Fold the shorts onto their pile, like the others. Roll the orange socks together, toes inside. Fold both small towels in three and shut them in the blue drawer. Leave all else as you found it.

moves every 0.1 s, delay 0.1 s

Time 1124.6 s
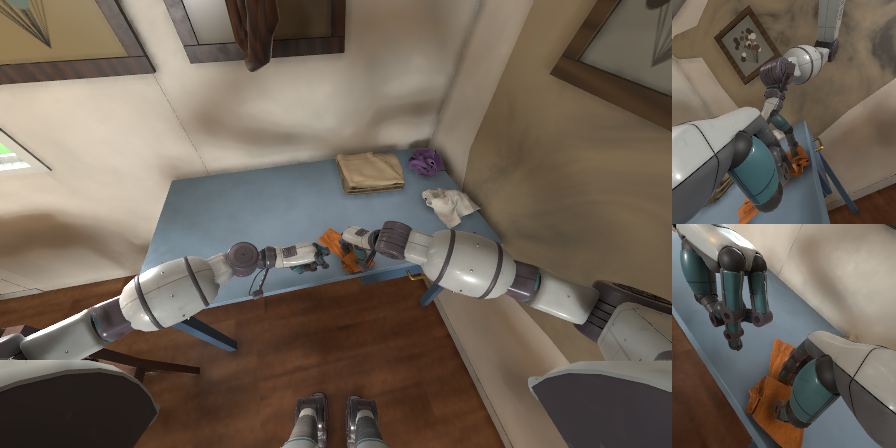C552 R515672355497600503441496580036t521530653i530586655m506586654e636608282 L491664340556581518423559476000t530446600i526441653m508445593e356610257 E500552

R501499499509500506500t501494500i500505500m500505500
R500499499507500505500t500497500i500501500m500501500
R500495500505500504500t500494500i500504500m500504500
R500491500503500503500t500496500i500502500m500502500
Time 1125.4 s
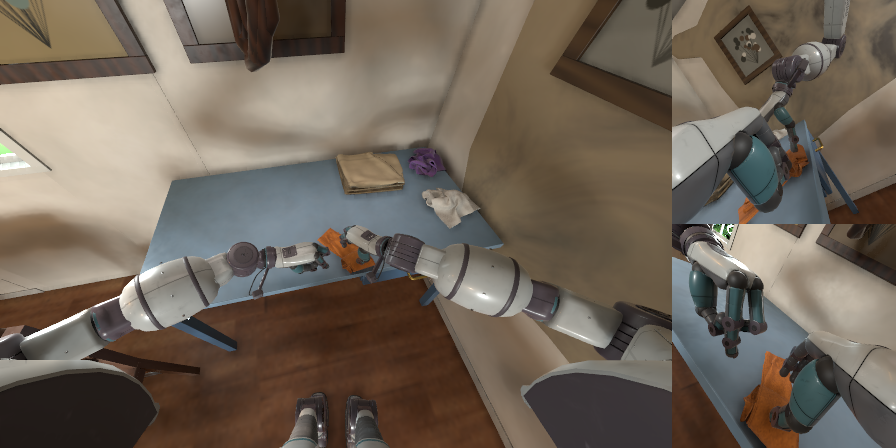C552 R515667355485597520443475578053t521520653i530593655m505593654e641609272 L491664340556581518423559476000t530446600i526441653m508445593e356610257 E500552

R506501492510500507500t500498500i500504500m500504500e509504470
R508502490513500509500t500499500i500501500m500501500
R509503489514500511500t500498500i500503500m500502500
R508506487514500511500e500520445
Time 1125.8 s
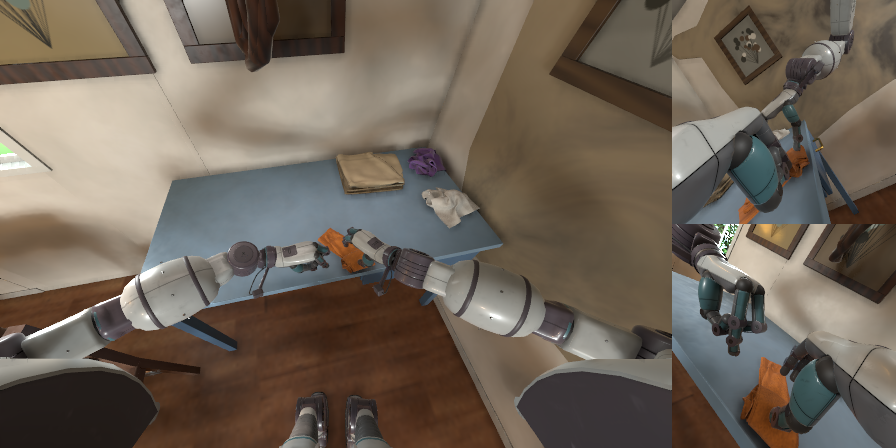C552 R517666354477592531446462575057t521519653i530597655m505597654e644611261 L491664341556581518423559476000t530446600i526441653m508445593e357610257 E500552

R507507488514500510500e493525444
R505507490513500509500
R505509492512500509500
R505510493512501509500
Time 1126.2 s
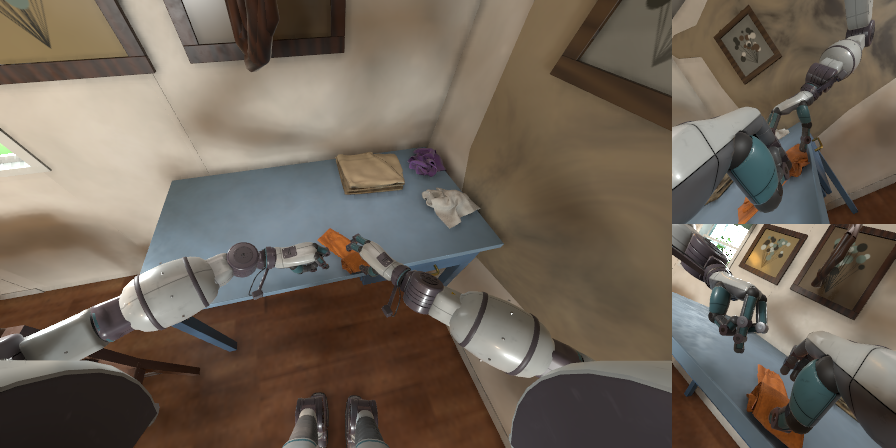C552 R520668349463580548453440564060t521518653i530598655m505598654e642619239 L491664340556581517423559476000t530446600i526441653m508445593e356610256 E500552

R505513492512501508500
R506516491512501508500
R507516492512501508500
R505514494t500497501
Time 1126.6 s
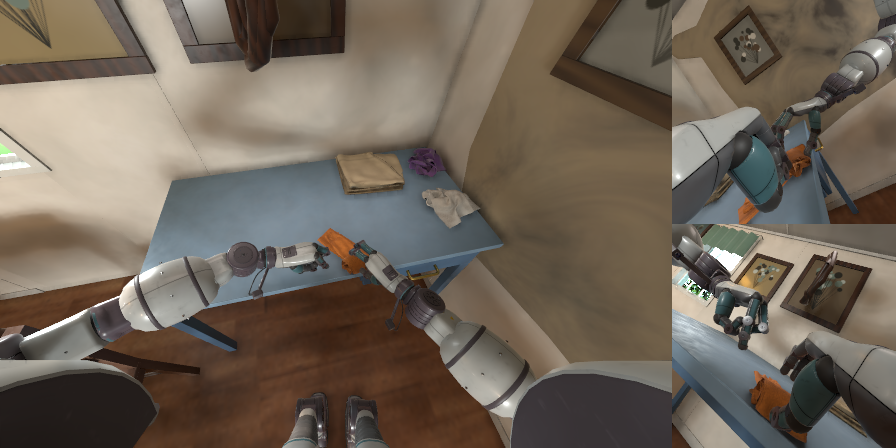C552 R522671346455566560461425553055t521523652i530599655m505598654e624635213 L491664341556581518423559476000t530446600i526441653m508445593e356610257 E500552

R502509499503501502500t500492501
R501505503501501501500t501486502
Rt500484502
Rt500482502
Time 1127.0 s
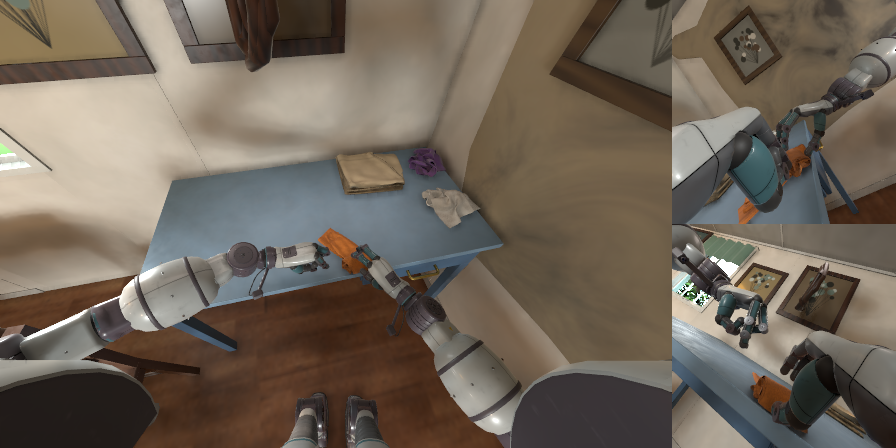C552 R523673345453562563463421550050t522528652i530599655m505598654e612640202 L491664340556581518423559476000t530446600i526441653m508445593e356610257 E500552

Rt499479502
R500504501497500498500t499478501
R502500498493500495500t500476501
R504497496489500492500t500476501i500499500m500499500
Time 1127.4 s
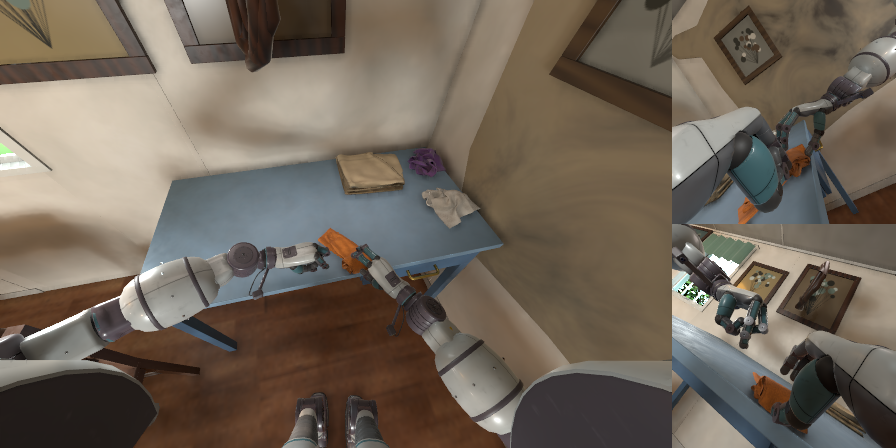C552 R523672345454564562462423552052t521526653i530599655m505598654e614640202 L491664340556581518423559476000t530446600i526441653m508445593e357610257 E500552

R505498495490500493500t500475500i500501500m500501500
R505499495494500495500t500488499
R501501496497500498500t500507500
R499503497t500501500i500499500m500499500
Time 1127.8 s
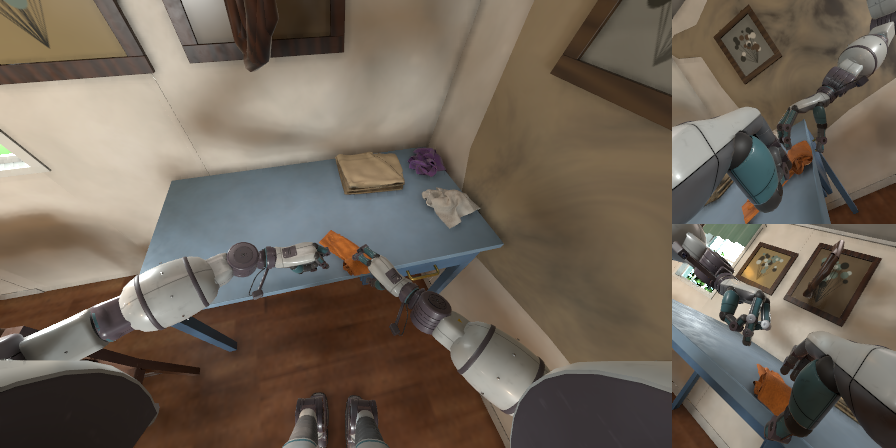C552 R524672342460574554456433560076t521502653i530599655m505599654e633628215 L491664340556581518423559476000t530446600i526441653m508445593e356610256 E500552

R498507499t500505501i499497500m500499500
R499510500t500502500i500501500m500501500
R500511501t500507500
R500511500t500509499i500501500
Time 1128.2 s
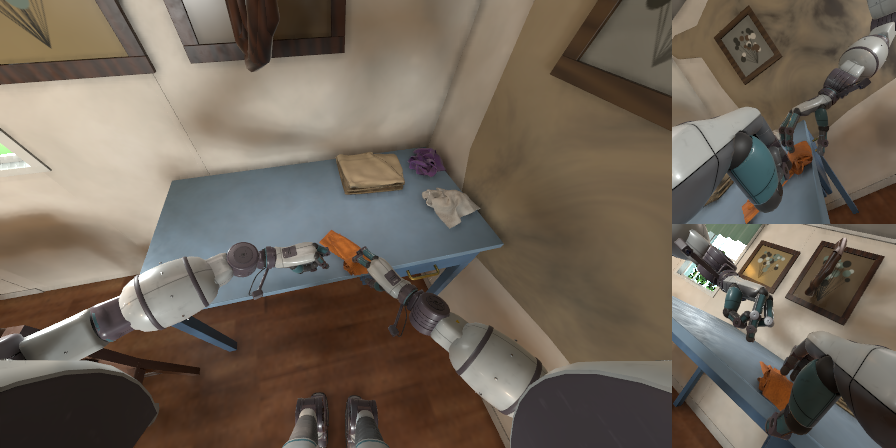C552 R524675342460575554456433560070t522508654i530598655m505599654e633628215 L491664340556581518423559476000t530446600i526441653m508445593e356610257 E500552

R500511499t500500499i500496500m500497500
R500512499t500500499i500499500m500499500
R500511500t500501500i500499500
R499509500t500507500i500499500m500499500
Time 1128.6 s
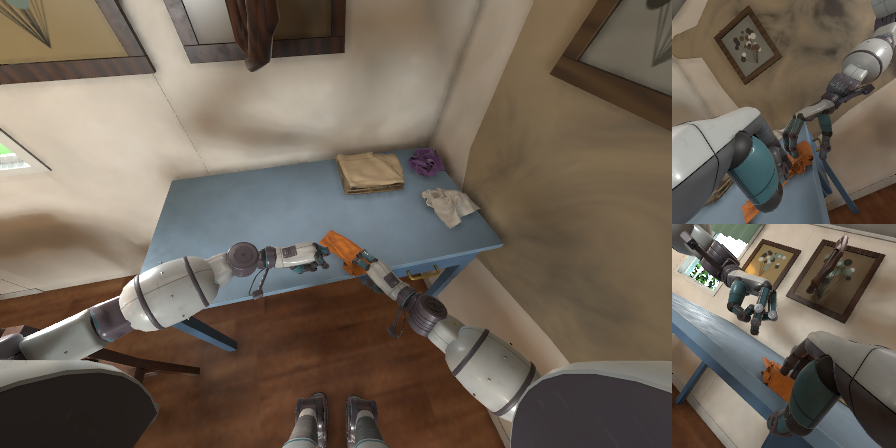C552 R524679342460575554456433560065t521512653i530597655m505598654e629631213 L491664340556581518423559476000t530446600i526441653m508445593e356610257 E500552

R500506500501500501500i500498500m500498500
R501504499t500506500i500497500m500496500
R501502498503500502500t500505500i500496500m500495500
R502501498504500503500t500504500i500495500m500495500
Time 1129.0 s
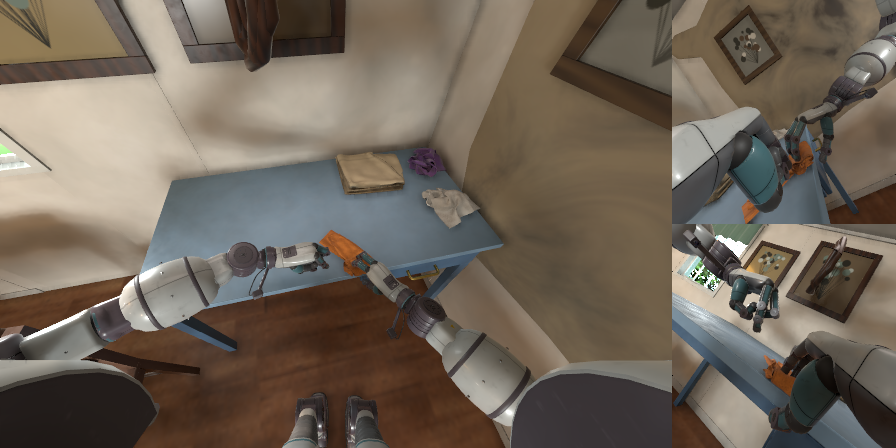C552 R524681342459573554457432559057t522519653i530597655m505596655e626633210 L491664340556581518423559476000t530446600i526441653m508445593e356610257 E500552

R502502496505500504500t500504500i500494500m500495500
R503501497505500504500t500504500i500494500m500494500
R502501497505501503500i500494500m500494500
R502501497505501503500t500504500i500494499m500494499
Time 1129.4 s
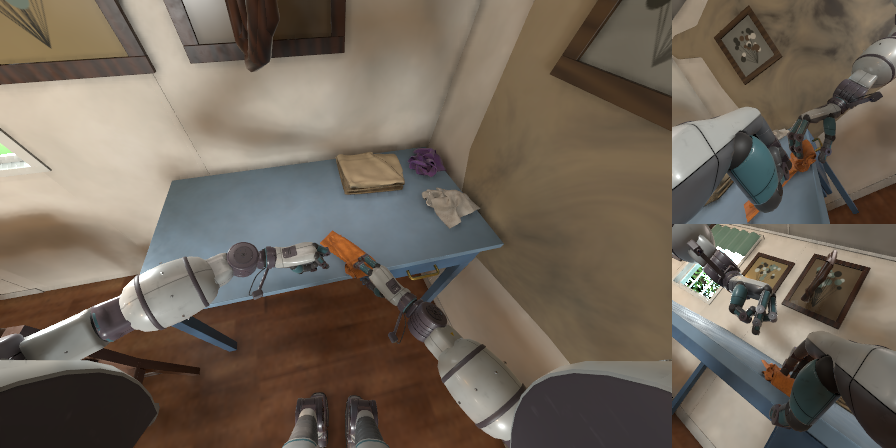C552 R525681341455567559460426554047t522524653i530591655m505591655e616638201 L491664340556581518423559476000t530446600i526441653m508445593e356610257 E500552

R502501497505500504500i500493499m500494499
R503500497504500504500t499504500i500494499m500494499
R503499497504500503500t499507500i500495500
R502499497t500505500i500496500m500495500
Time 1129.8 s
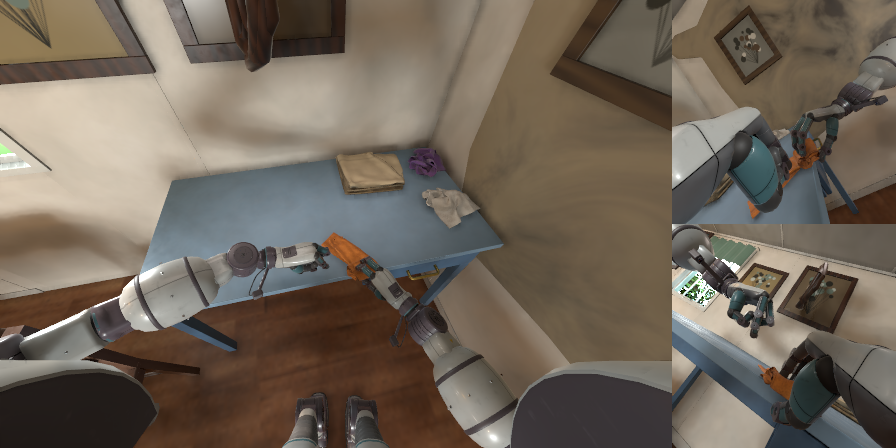C552 R526681340453562563464421550039t522527653i530586654m505586654e606642194 L491664340556581518423559476000t530446600i526441653m508445593e356610257 E500552

R502499497502500501500t500506500i500496500m500495500
R502497498t500504500i500495500
R502498498i500495500m500495500
R502497499t500504500i500495500m500495500
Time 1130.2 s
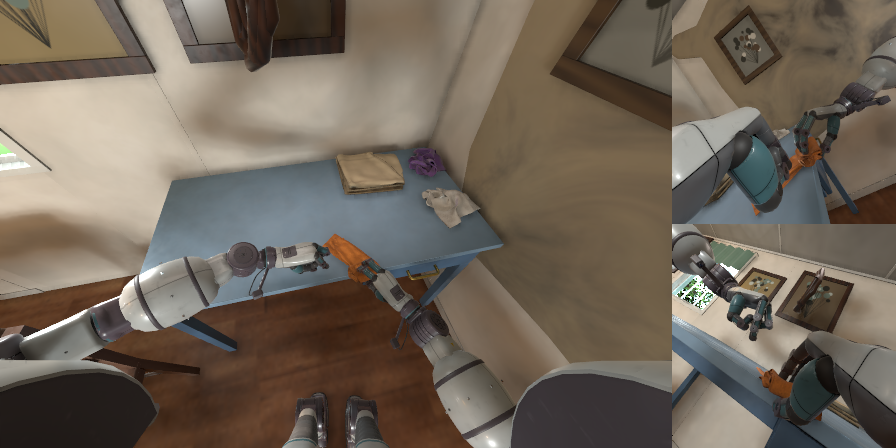C552 R526679339452559565465419547027t521534653i530581655m505581655e602642191 L491664340556581518423559476000t530446600i526441653m508445593e356610257 E500552

R501498498i500494500m500495500
R501497499t500504500i500494500m500494500
R500497499t500504500i500494500m501494500
Rt500504500i500493499m501493499
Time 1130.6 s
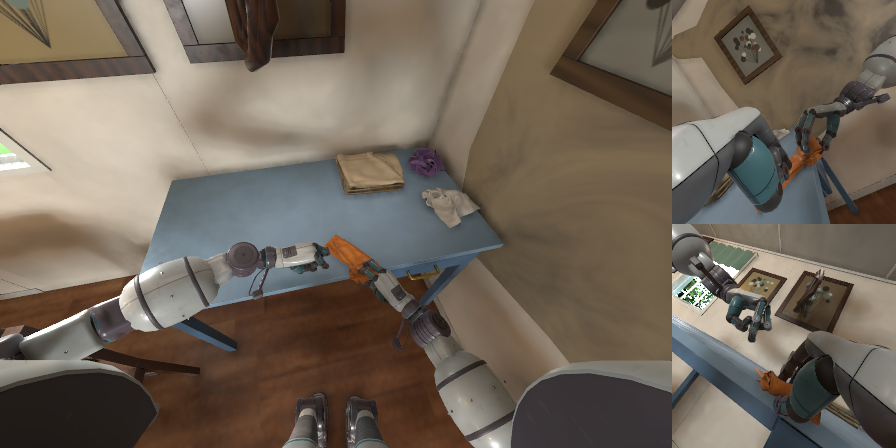C552 R527678338452559565465419547018t522537653i530576655m505576655e603642190 L491664340556581518423559476000t530446600i526441653m508445593e356610257 E500552

R500499499t500505500i500493499m500493499
Rt500505500i500493499m500493499
Rt500506499i500493499m500493499
Rt500502499i500493499m500492499
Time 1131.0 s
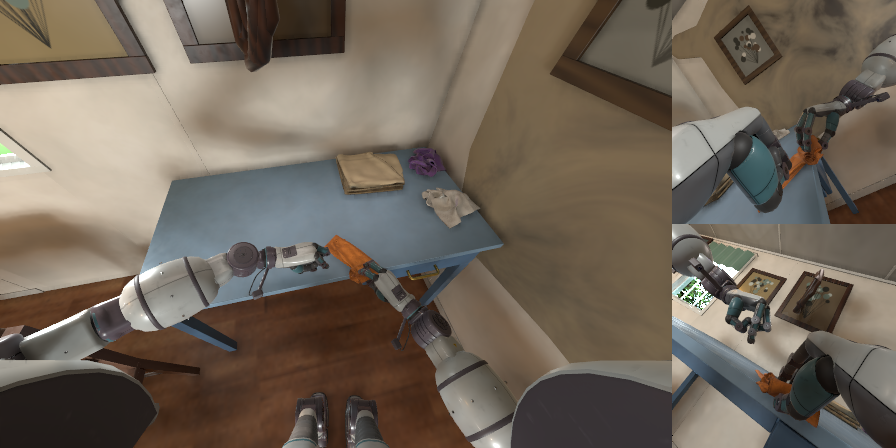C552 R527678338452559565465419547012t522539654i530571656m506571656e604641190 L491664340556581518423559476000t530446600i526441653m508445593e356610257 E500552

Rt500507498i499495498m500496498
Rt501513497i499492497m500495497
Rt501518496i499490496m501494496
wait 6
R499497502494501496500
R498493503490501493500 L499500499500501500500
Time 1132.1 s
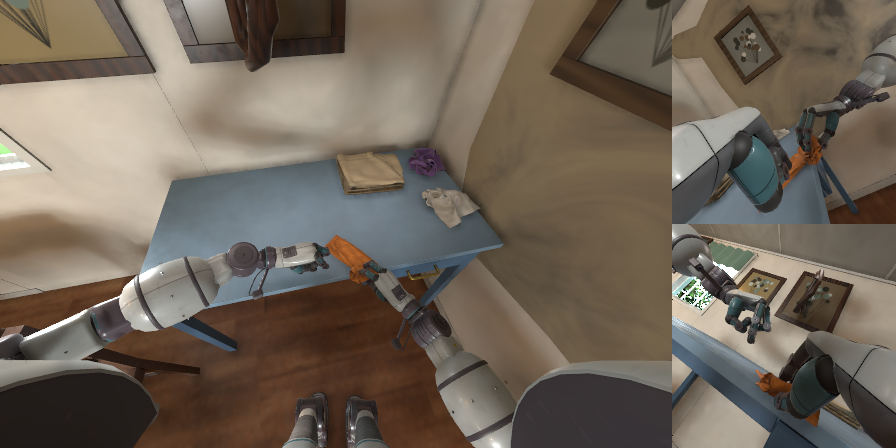C552 R527678338452559565465419547010t521541654i530571655m506571656e604641190 L491664340556581518423559476000t530446600i526441653m508445593e356610257 E500552

R499491503488500491500 L498500499
R500493502487499491500 L498500499499502500500
R500492502487498491500e572454570 L498500498
R500493501488497491500e559453571 L497499498500502500500
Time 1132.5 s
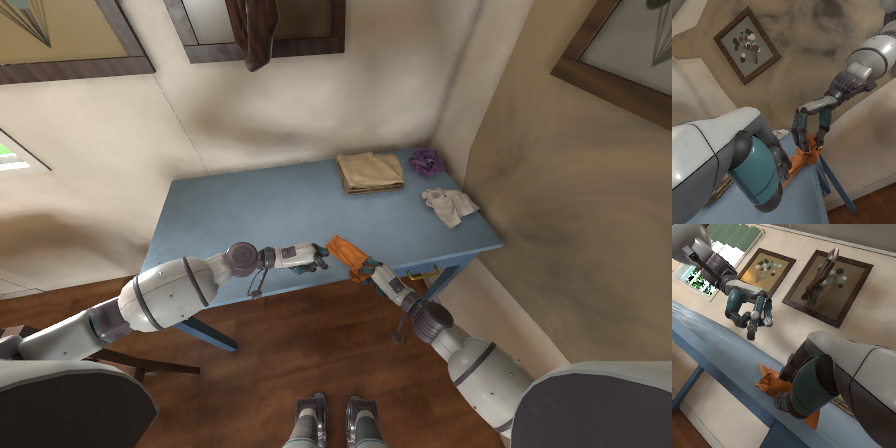C552 R526676339459573555457431559009t521541654i530571655m506571655e629630207 L490664340557581517423559477000t530446600i526441653m508445593e356610256 E500552

R500494501488496491500e545456568 L496500497500502501500
R501495501487496490500e535459564 L496500497500502501500
R500494502487496490500e525464559 L497499497500502500500
R499493503487496489500e517469555 L497498498500502500500
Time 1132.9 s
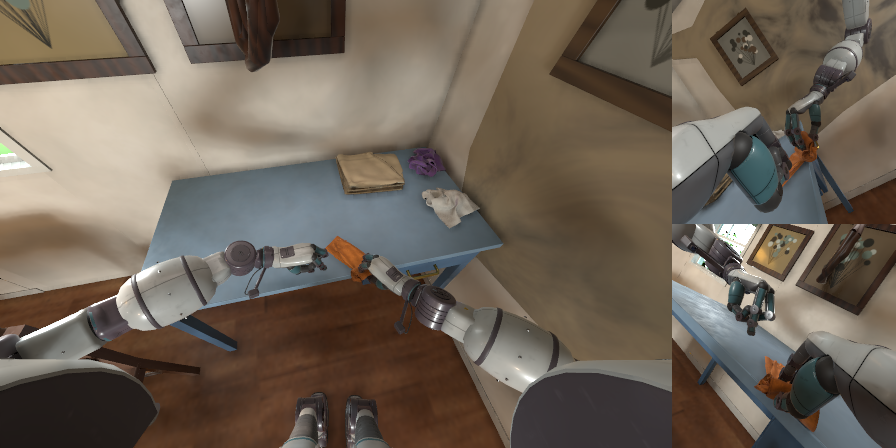C552 R527674339468586541447448567009t521540654i530570655m506570655e648614233 L489664339556581515421558479000t530446600i526441653m508445593e356609256 E500552

R499493504486496489500e509475550 L497500497500503500500
R498492505486495489500e503479547 L497500497
R497493506486495489500e499481547 L497499497500502500500
R497494507486496488500 L497499497499502501500
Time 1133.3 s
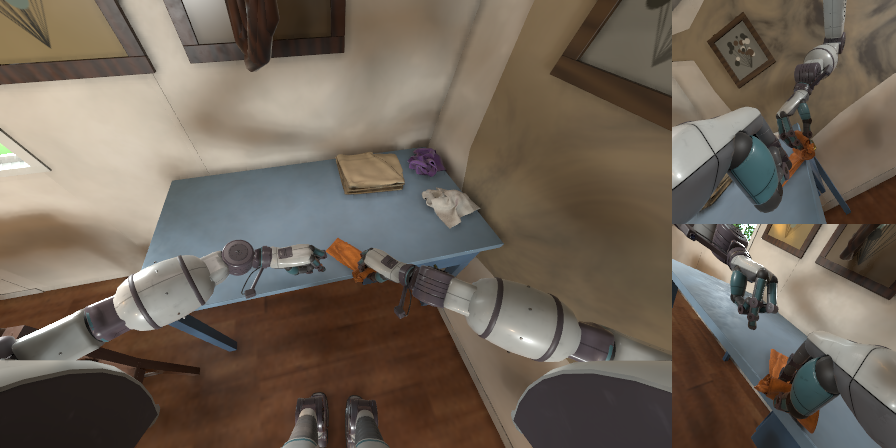C552 R527672339480595523438470572009t521540654i530570655m506570655e652604252 L488664338557581514421558482000t530446600i526441653m508445593e355609255 E500552

R497495507486496488500m500494498 L497500497499503501500
R496495508486496488500 L496500498
R495496507487496488500 L496500498500502500500
R495496507487496488500i500490497 L496499497500502500500
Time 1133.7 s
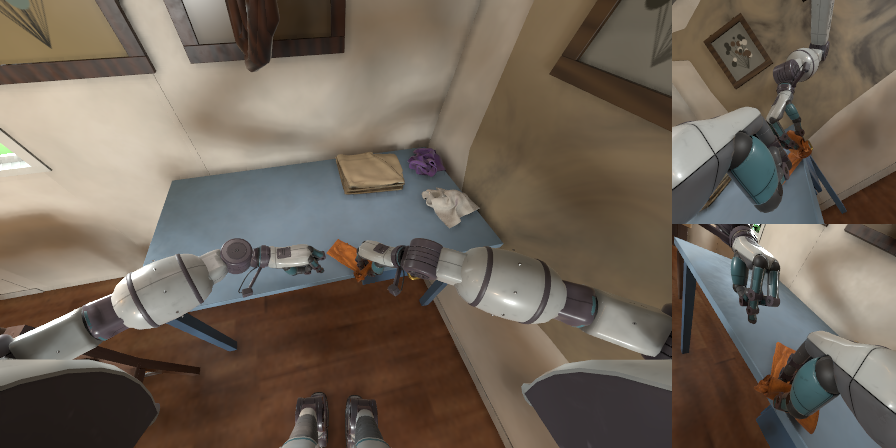C552 R527671341496600504431494572009t522540654i530569655m506569655e649599269 L487664337556582511420557484000t530446600i526441653m508445593e355608256 E500552

R495497507487496487500 L497499497500502500500
R496498508487496487500t501517495 L497499497500502500500
R495499508488497487500m501494498 L497500498500502500500
R495500508488497487500 L496500497500503501500
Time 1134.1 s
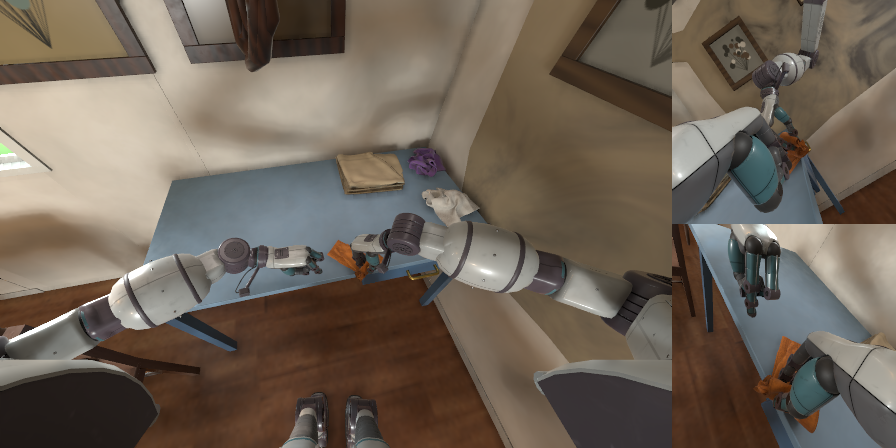C552 R526670343513598487428518567009t522540654i530568655m506569655e641599284 L486663335557582510419557486000t530446600i526441653m508445593e354608255 E500552

R494500508488496487500 L497500497
R494500508488496487500 L497499497499502500500
R494501508489497487500 L497499497499502500500
R495501508490497487500 L497499497500503500500
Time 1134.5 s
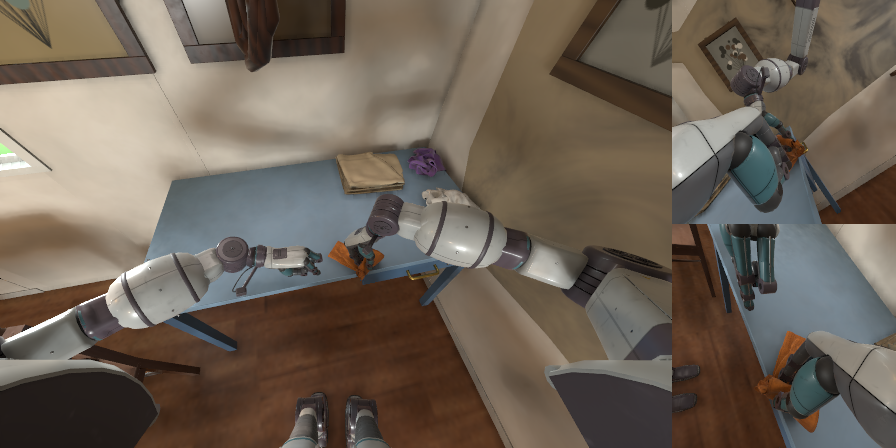C552 R525670345531591473430541558008t522539654i530568655m506568655e631599298 L484663334556582508419557488000t530446600i526441653m508445593e354607255 E500552

R495502507490496487500 L497499497
R495502506491496488500 L497500497500502500500
R495502506491497488500e470492529 L497500497499502501500
R495503506492497488500e471489529 L497499497500502501500
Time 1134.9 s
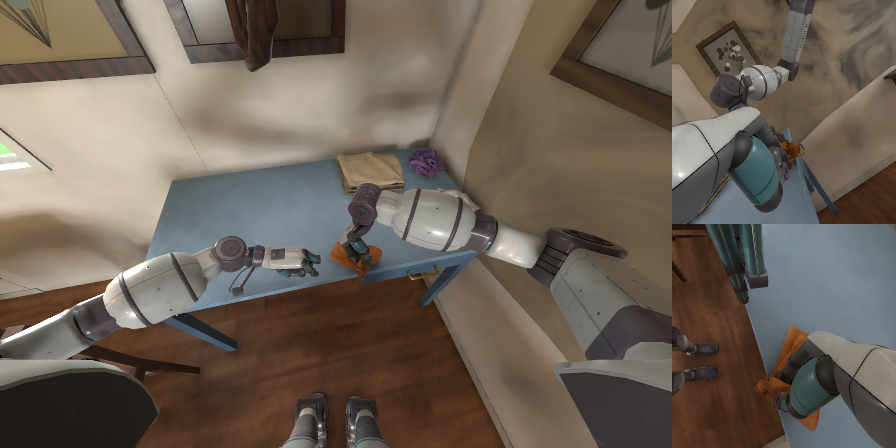C552 R525670347547580463436560548008t522540654i530568655m506568655e619599309 L483663333556582507418557491000t530446600i526441653m508445593e353607255 E500552

R496503507492498488500 L497499498500502500500
R496505506492499489500 L497500498500502500500
R496504506492500489500 L498500498500502500500
R496504505493500489500 L498499498
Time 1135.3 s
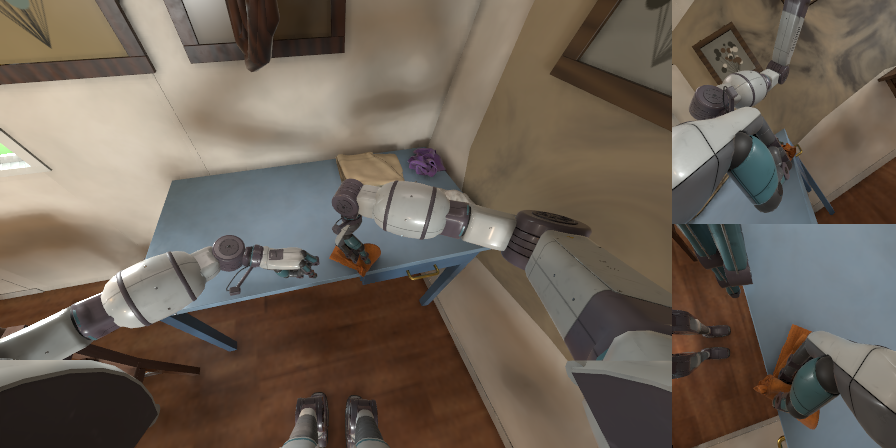C552 R524671349559568457445573540008t522540654i530568655m506568655e607597318 L482663332556583505418556492000t530446600i526441653m508445593e353606255 E500552

R497503504494500492500
hold
hold
hold
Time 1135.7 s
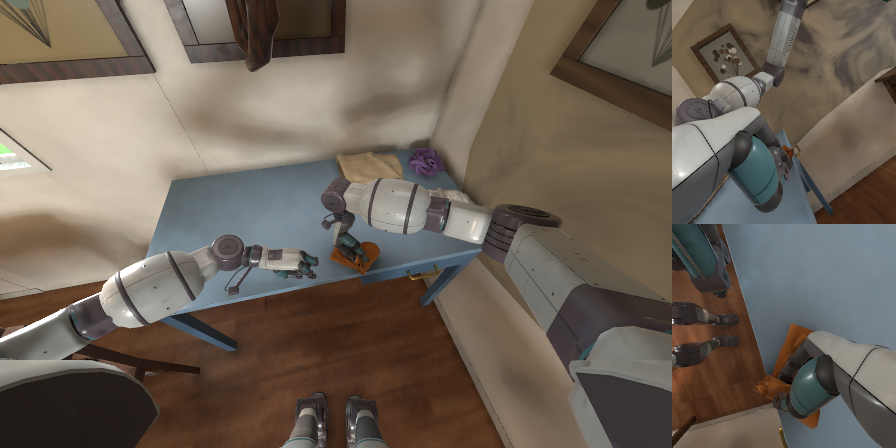C552 R523671351567556450455583532008t522540654i530568655m506568655e599597322 L481663331556583505418556494000t530446600i526441653m508445593e353606254 E500552

hold
hold
R501498499503499503500
R501496498506498507500t500515496i499493497m500496498
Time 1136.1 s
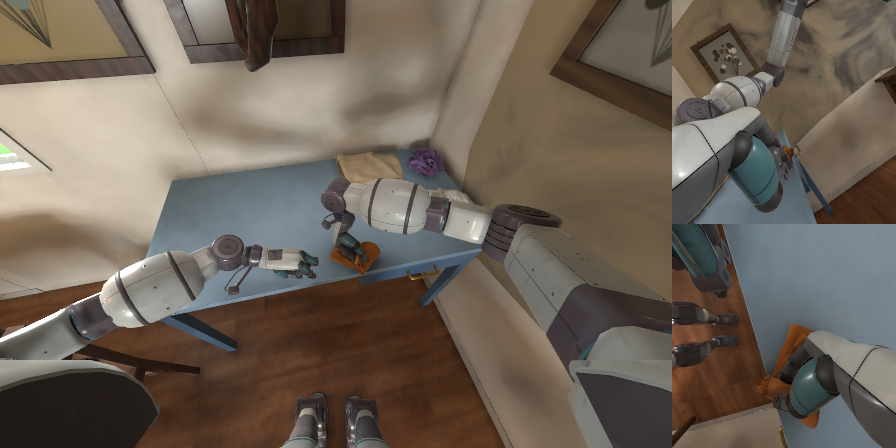C552 R523671351567556451454583532008t522540654i530568655m506568655e599597323 L481663331556583505417556494000t530446600i526441653m508445593e352606255 E500552

R501496498508498509500t499509498i499499499m500501499
R499497499508499511500t499506499i500502500m500503500
R498498501508499512500t499502499i500506500m500506500
R498499502508499513500t499505498i500502499m500502499
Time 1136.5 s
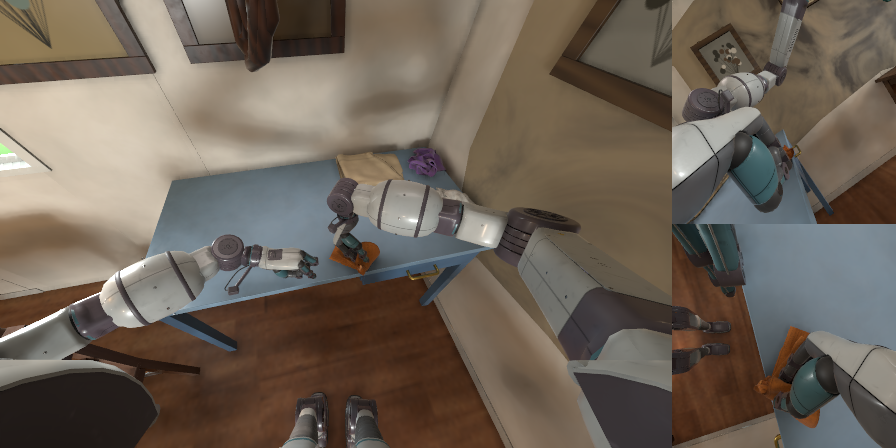C552 R522671350561567458445574539010t522540654i530571655m506571655e606597319 L481663331556583505418556494000t530446600i526441653m508445593e352606255 E500552

R498500501509499513500t499501499i500504499m500504499
R498500501510500514500t499503499i500501499m499501499
R498499501510500514500t499498499i500504499m499504499
R498500500509500515500t499499499i500502500
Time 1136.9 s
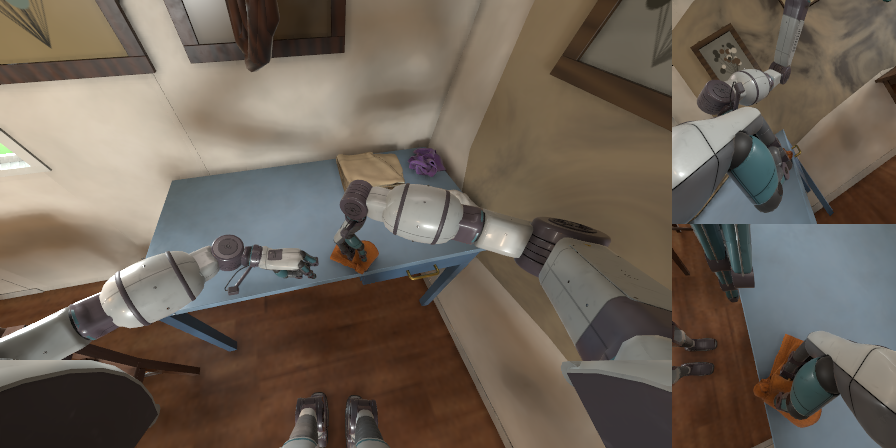C552 R521671351548582468432557546014t521541653i530576654m506576655e616597312 L481663331556583504418556494000t530446600i526441653m508445593e352606254 E500552

R498500501509499515500t500494499i500505500m500506499
R499501501510499515500i500503500e526500476
R498500501510499515500t500492500i500504500m501504500
R499500500510500515500t500496501
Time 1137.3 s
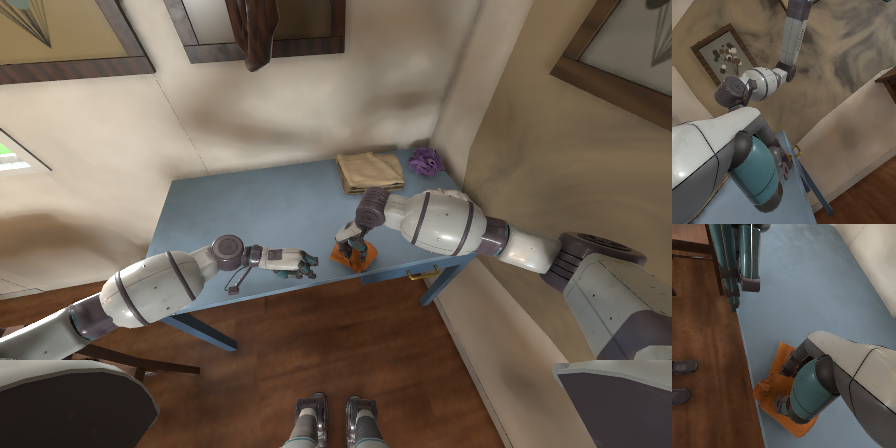C552 R519671353531593480422536551024t521537652i530581654m505581654e626598303 L481663331556583504418556494000t530446600i526441653m508445593e352606254 E500552

R499500500509500514500t500494501i500505501m500504501
R500500501509499513500t501498501i500503501m500502501
R499501500508499513500t501495500i500505500m500505500
R500501500507499512500t500499500i500501500m500501500
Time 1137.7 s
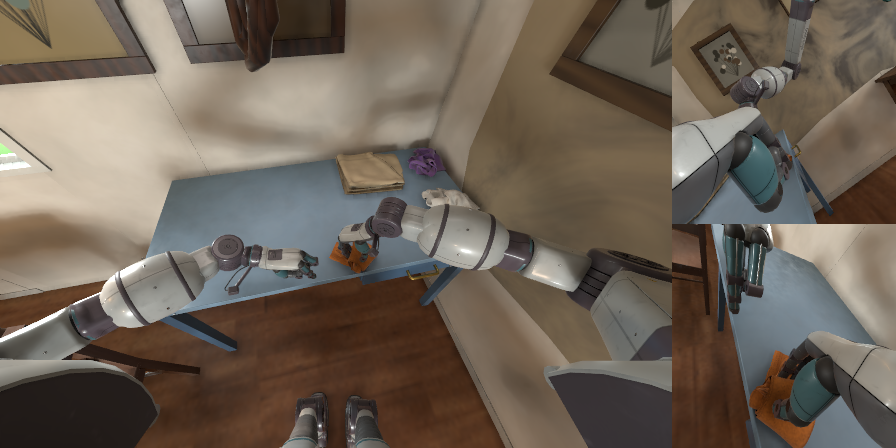C552 R518671353512599493417514554034t521531653i530585655m506585654e634599294 L481663331556583505418556494000t530446600i526441653m508445593e352606255 E500552

R499501500507499511500t500497500i500503500m500504500
R500500500507499511500t500499500i500501500m500501500
R500499500506499511500t500496500i500504500m500504500
R500498500506500510500t500499500i500501500m500501500
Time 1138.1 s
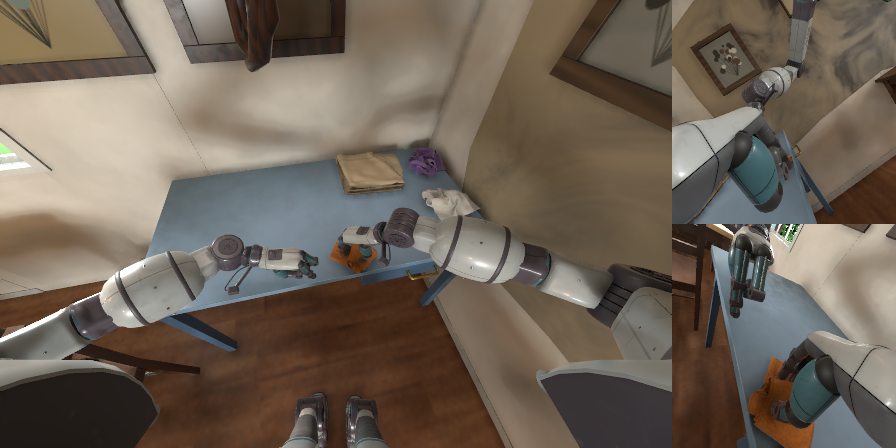C552 R517671354497600503415496553040t521528653i530588655m506589654e640600286 L481663331556583504418556494000t530446600i526441653m508445593e352606254 E500552

R499498500506500509500t500496500i500504500m500503500
R500499499505500508500t500499500i500501500m500501500
R501494500503500506500t500496500i500504500m500504500
R500490500502500504500t500499500i500501500m500501500
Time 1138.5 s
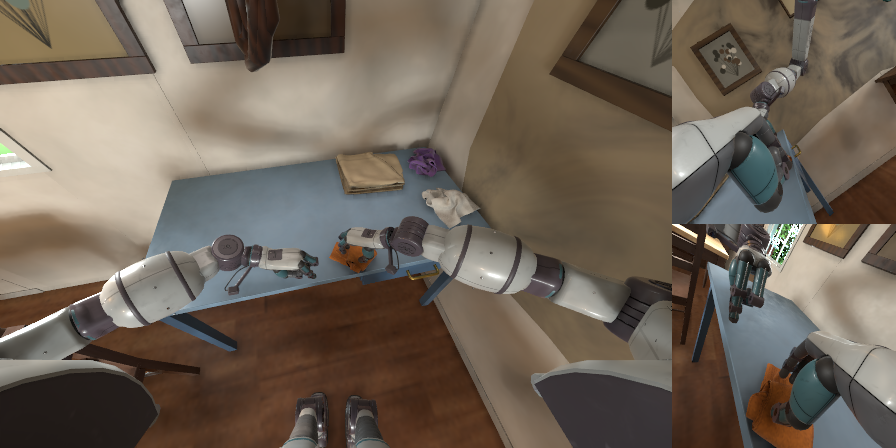C552 R516670354486598510416483552045t521525653i530591655m506591654e643600279 L481663331556583504418556494000t530446600i526441653m508445593e352606254 E500552

R501486500t500496500i500504500m500504500
R503488499502500502500t501499500i500501500m500501500
R505491497503500505500t501496500i500504500m500504500 L500500500
R507496495504500508500t500499500i500501500m500501500
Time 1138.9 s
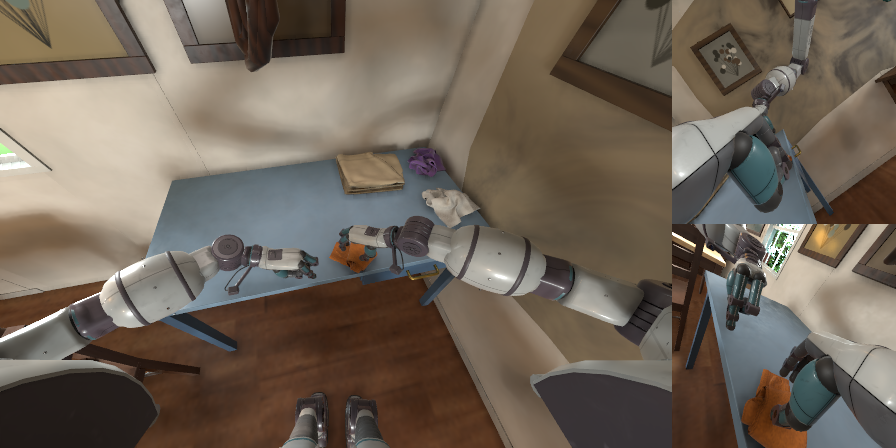C552 R517665354480597513417476551052t521522653i530594655m506594654e646598278 L481663331556583505418556494000t530446600i526441653m508445593e352606254 E500552

R511499493506500511500t500496500i500504500m500504500
R513500492508500513500t500495500i500504500m500504500
R514501492510500515500
R513502492510500515500
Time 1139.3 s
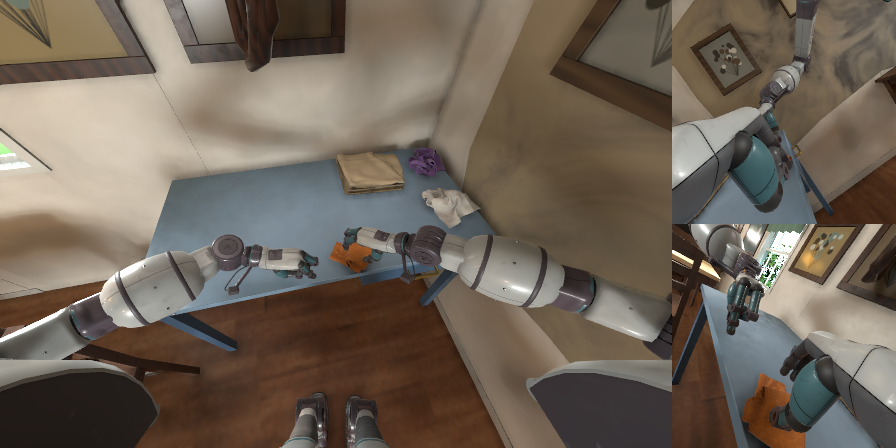C552 R520663352467592520421461548059t521519653i530598655m506598655e651595270 L481663331556583504418556494000t530446600i526441653m508445593e352606254 E500552

R513504492509500514500
R512505493508500514500
R512507494508500513500
R511509494508500513500
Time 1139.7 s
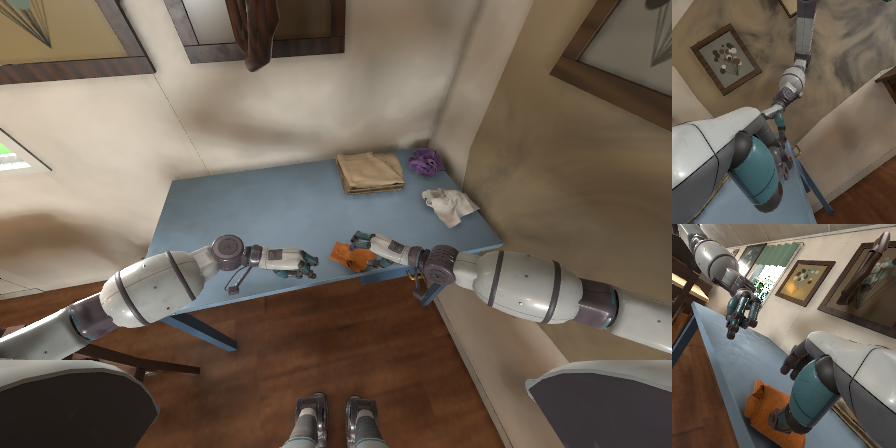C552 R524664349450581532431441542063t521516653i530600655m506600655e656590266 L481663331556583505418556494000t530446600i526441653m508445593e352606255 E500552

R511511493508500513500
R509512493507500512500
R506509495505500508500
hold
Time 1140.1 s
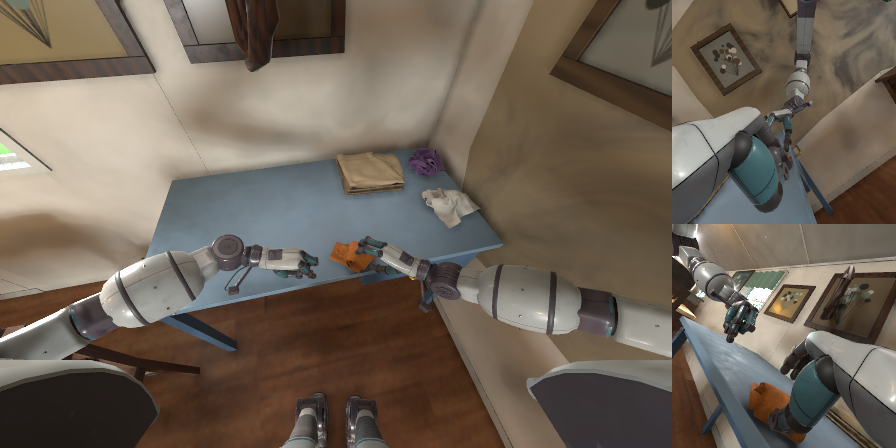C552 R528667347437567539443426535063t521516653i530600655m506600655e656590264 L481663331556583504417556494000t530446600i526441653m508445593e352606255 E500552

hold
hold
hold
R502502509496498495500i500501500m500501500
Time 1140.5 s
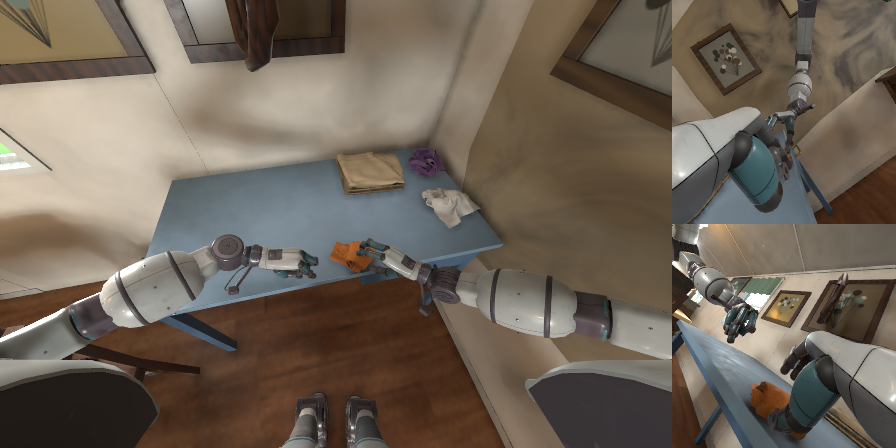C552 R528668347435564541445423534063t521516653i530600655m506600655e656591264 L481663331556583505418556494000t530446600i526441653m508445593e352606254 E500552

R504504518493496491500
R503503518493497488500
R499505509493499488500t500501500i500499500m500499500
R497504502493500488500
